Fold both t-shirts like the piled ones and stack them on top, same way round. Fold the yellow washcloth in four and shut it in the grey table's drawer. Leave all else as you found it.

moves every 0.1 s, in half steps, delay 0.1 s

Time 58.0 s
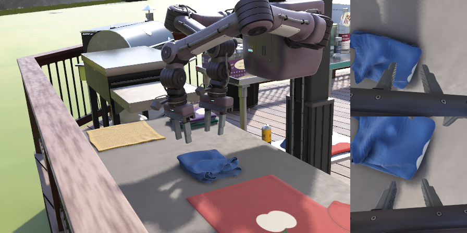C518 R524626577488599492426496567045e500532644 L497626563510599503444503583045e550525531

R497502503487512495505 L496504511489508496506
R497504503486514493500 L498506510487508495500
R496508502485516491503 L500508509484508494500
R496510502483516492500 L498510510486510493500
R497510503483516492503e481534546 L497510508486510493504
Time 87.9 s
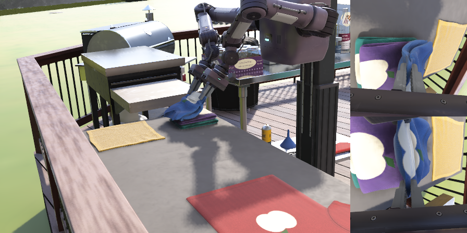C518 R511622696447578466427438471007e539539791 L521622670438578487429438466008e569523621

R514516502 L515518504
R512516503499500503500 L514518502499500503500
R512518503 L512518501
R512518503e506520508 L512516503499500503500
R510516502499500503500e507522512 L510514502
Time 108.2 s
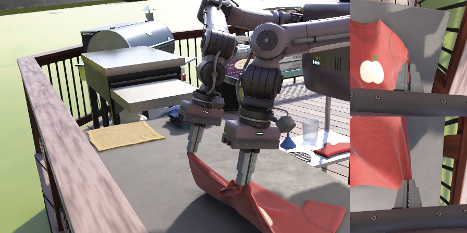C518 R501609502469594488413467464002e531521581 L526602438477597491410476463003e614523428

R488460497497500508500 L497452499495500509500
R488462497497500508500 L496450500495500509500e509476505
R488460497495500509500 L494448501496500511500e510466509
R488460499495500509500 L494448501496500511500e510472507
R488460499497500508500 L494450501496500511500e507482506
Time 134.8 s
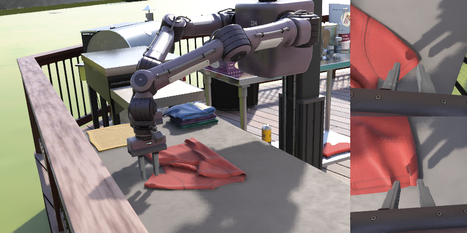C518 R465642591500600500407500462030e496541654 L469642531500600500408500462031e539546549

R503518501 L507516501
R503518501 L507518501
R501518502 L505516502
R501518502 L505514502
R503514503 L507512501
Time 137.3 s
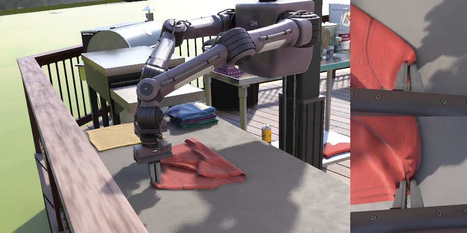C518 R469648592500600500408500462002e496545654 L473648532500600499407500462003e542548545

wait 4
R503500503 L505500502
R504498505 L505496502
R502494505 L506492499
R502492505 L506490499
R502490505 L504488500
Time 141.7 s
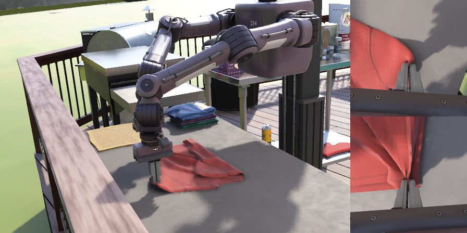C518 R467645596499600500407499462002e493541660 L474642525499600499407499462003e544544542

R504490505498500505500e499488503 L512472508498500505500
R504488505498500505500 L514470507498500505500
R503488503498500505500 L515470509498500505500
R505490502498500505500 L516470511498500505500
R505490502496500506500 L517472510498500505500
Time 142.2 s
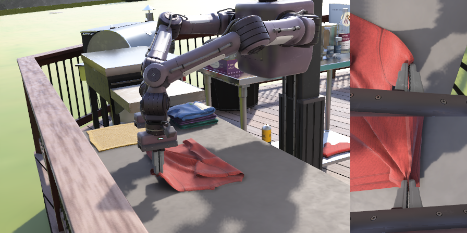C518 R468642597494600498408494462002e492538662 L477635526494600497408493462003e552537534

R504488505496500506500 L519474509498500505500
R504490505496500506500 L522474510498500505500
R506492504496500506500 L525476513497500508500
R509492505497500508500 L528478514497500508500
R511492504497500508500 L533480516497500508500
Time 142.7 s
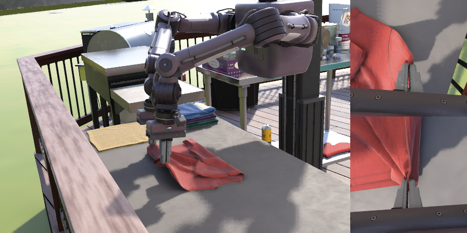C518 R469640597488599495408487463002e491536666 L483629529487599495408486463003e562533526

R509492505497500508500 L536478517497500508500
R509494505497500508500 L539480518497500508500
R510494507497500508500 L539482520497500508500
R510494507497500508500 L541488519497500508500
R511494506496500506500 L541490519497500508500
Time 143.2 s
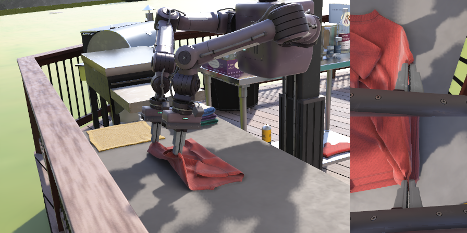C518 R471638598481598492409479463002e490534668 L494624533479597492410478463003e575531519

R511496506497500508500 L541494519497500508500
R510496507497500508500 L539498518497500508500
R510498507497498508500 L539502518497500508500
R509500505497500508500 L539508518495500509500
R509500505497500508500 L539512518495500509500
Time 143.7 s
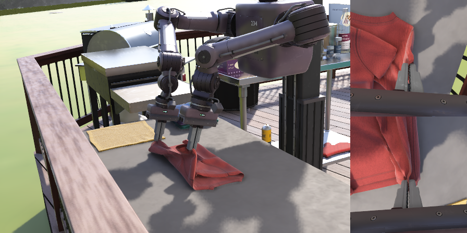C518 R474638599474596489411472464002e490533670 L504624538471595488412469464003e587533515

R509502505497500508500 L539514518497500508500
R510502507497500508500 L539516518497500508500
R510502507497500508500 L536518517497500508500
R509504505496500506500 L533520516497500508500
R509504505496500506500 L531518515496500506500
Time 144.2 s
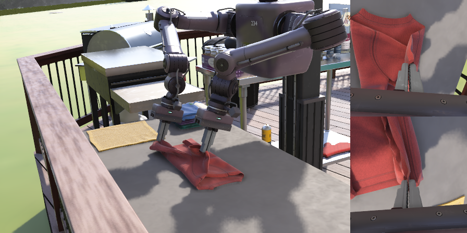C518 R476639600467593486414465464002e490533671 L514629542464592485415461465003e596537512

R509504505497500508500 L528518514496502506500
R508504503497500508500 L525520513498502505500
R508506503496500506500 L525520511500500504500
R507506506498500505500 L522522510498500505500
R507508506498500505500 L519522509
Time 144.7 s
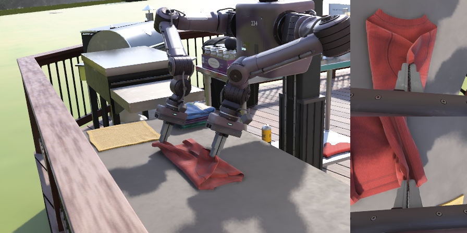C518 R478641600462591484416458465002e490534671 L521636544460590484417456466003e602541512

R507510506498500505500 L519522509499500503500
R507510506498500505500 L517520508499500503500e514520498
R506510504498500505500 L515518509497500503500e511520500
R505508502498500505500 L512516508497500503500e509518500
R504508505 L511514504499500503500
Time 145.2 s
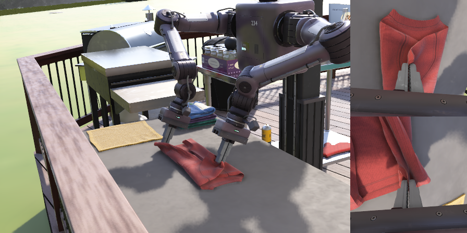C518 R479644601457589483418454466002e490537669 L525641546457589482418454467003e606546512

L508508503
hold
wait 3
L501498502
R500500500 L496500502
hold
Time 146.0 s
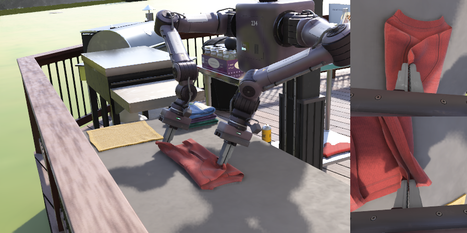C518 R479645601457589482418454466002e490537669 L526643546457588482418453467003e606547512

L498498501
hold
hold
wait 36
R502498504
R504496505
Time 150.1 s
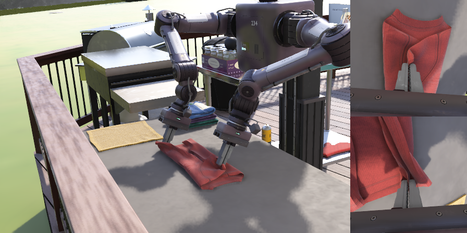C518 R479645601457589482418454466002e490537669 L525643546457588482418453467003e606547512

R509494505e503490497
R512494508e502492499 L499500503
R515492509e500498500
R515492509e500498500
R517494508 L501500502
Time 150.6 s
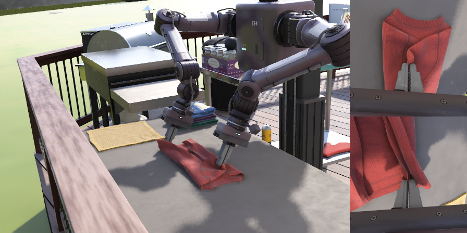C518 R482643602457589482418454466002e490535669 L525643546457588482418453467003e606547512

R517496510
R517498510 L501500502
R517498510 L499500503
R520500511498500501500
R520502511 L498498501
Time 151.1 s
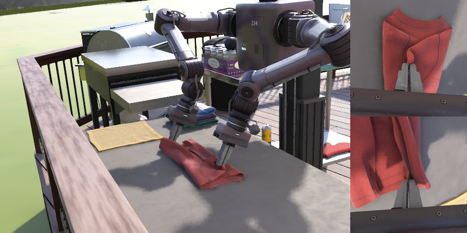C518 R487643604457588482418453466002e490535670 L525644546457588482418453467003e605547512

R516502511
R515504509 L500500500
R514504507
R514504507
R511504506
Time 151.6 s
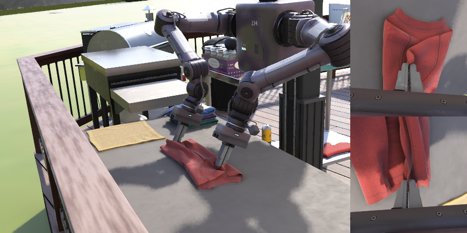C518 R491644606457588482418453467002e490537669 L524644546457588482418453467003e605547512

hold
hold
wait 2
R499498503 L499498503
R496498502
R493500499
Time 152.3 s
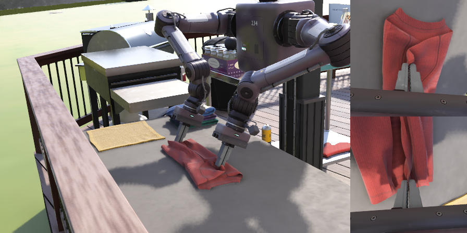C518 R491645606457588482418453467002e490537669 L524644546457588482418453467003e605547512

R492500497 L502500504
R492500497 L500500504
R490500498 L499500503
R488500499e502494495
R490498498e502494495 L499500503
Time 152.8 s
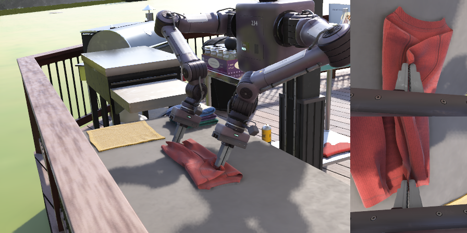C518 R488645605457588482418453467002e490537669 L524644546457588482418453467003e604547512

R492498497
R492498497 L500498504
R493500499
R493500499
L501500502
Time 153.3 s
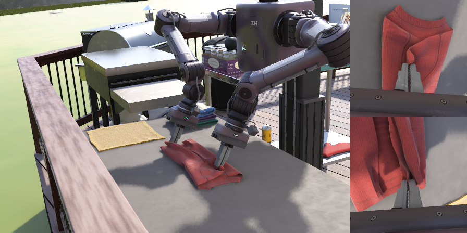C518 R486645604457588482418453467002e490537669 L524644546457588482418453467003e604547512

R501498502
hold
hold
R498496501502500499500 L496490500
R493492499501500497500 L490482498501500497500
R490490498500500496500 L485478496502500495500
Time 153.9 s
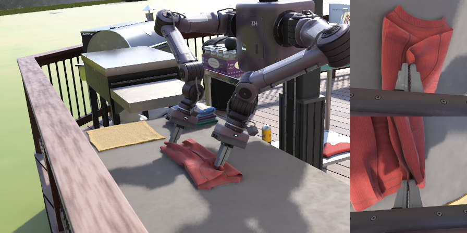C518 R486645604457589483418454466002e490536669 L523643546457589483418454467003e603546512

R488490499502500495500 L482476495501500493500
R488490497502500495500 L480474494503500492500
R487490495502500495500 L476472491503500492500
R485488496503500492500 L476472491503500492500
R485488496503500492500 L474470490503500492500
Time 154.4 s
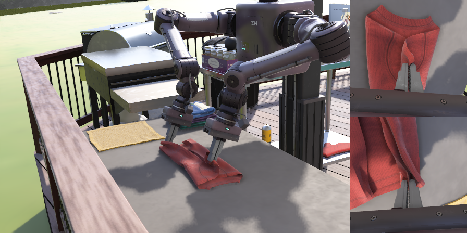C518 R482642602462591484416459465002e489535671 L517636544463592485415460466003e597543512

R483490497503500492500 L469472490502500490500
R483490497503500492500 L467474489502500490500
R482490495503500492500 L466474487502500490500e460478509
R482490495503500492500 L463472486503500492500
R484490494503500492500 L463474486503500492500
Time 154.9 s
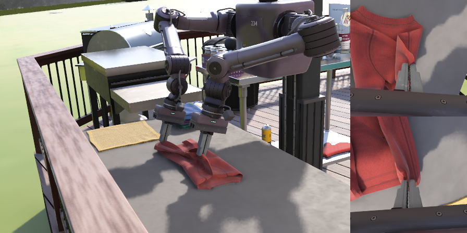C518 R477640600470595488413467464002e490534671 L507629539471595488412469464003e588539514

R484490494503500492500 L463478486502500490500
R482492495504500489500e503498488 L461480487502500490500
R482492495504500489500e504498485 L461484487505500491500
R483494497503500492500e504500485 L463492486503500492500
R486496498503500492500 L466498487501498493500
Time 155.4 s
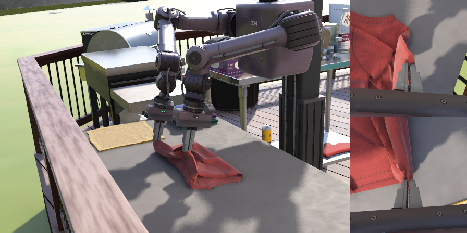C518 R472638598479597491410477463002e490533669 L496624535480598492409478463003e576536518

R485498496503500492500 L467502489502500495500
R487500495501500493500 L467504489502500495500
R488502497502500495500 L471506489502500495500
R488504497502500495500 L474506490
R488504499502500495500 L479508492501500497500
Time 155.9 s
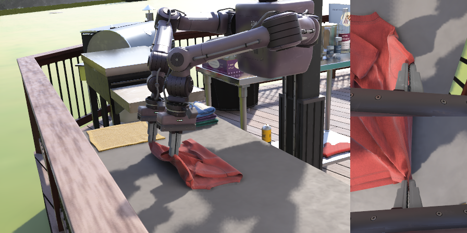C518 R467638596485599494409484462002e491535665 L487626531486599494408484463003e566537522

R493502499 L484506494
R501498502 L498502501
R506496504499500503500 L511496506499500503500
R510494507 L519492509497500503500
R511496506498500505500 L522492510497500503500
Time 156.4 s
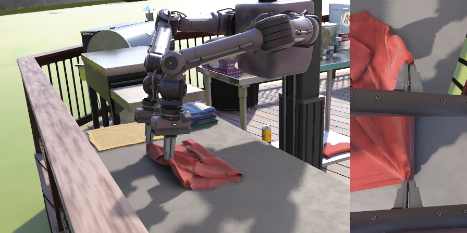C518 R466639596486599494409485462002e491535665 L486627530485599494409484463003e567537522

R511496506498500505500 L523494512498500505500
R512496508498500505500 L524494514498500505500
R512496508498500505500 L525496513498500505500
R514498507498500505500 L528496514498500505500
R514498507496500506500 L531496515498500505500
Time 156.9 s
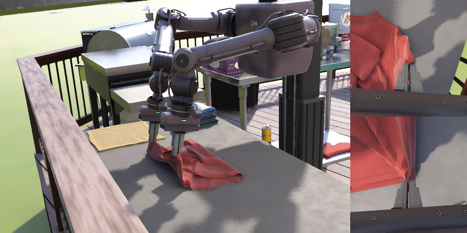C518 R469638597481598492410479463002e490534668 L492626533481598492409479463003e575537518

R514496507496500506500 L531498515498500505500
R514496507496500506500 L531500515497500508500
R514498507497500508500 L531500515497500508500
R514500507497500508500 L532502514497500508500e529498492
R512502508497500508500 L533506516497500508500
